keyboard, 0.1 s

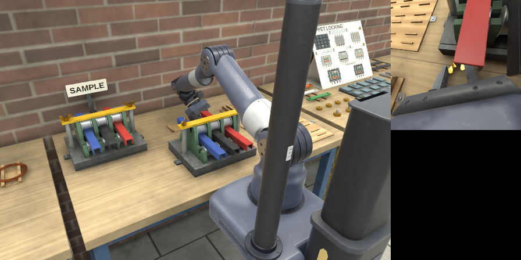R 65 621 1113, 58 71 -41, -58 0 -82, 39. Base. Camera 633, 0 50 87, 100 0 0

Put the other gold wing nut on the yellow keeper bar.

> d1 r6 w9 q1 j1 x9
